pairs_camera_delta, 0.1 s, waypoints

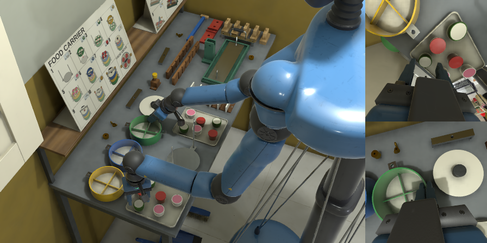R -132 -14 1974, -54 36 76, 41 -68 61, 7. L -159 282 1675, 0 67 74, 97 -16 15, 54. Base. Camera 2315, 0 -67 -74

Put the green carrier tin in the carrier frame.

R: position x=+0 y=-10 z=-11 rotation rx=-0.2 ry=+0.2 rz=-0.5 grip=-6 | L: position x=+0 y=+0 z=+0 rotation rx=+0.0 ry=-0.3 rz=-0.3 | base forward=-1 left=+0 turn_left=+0.1
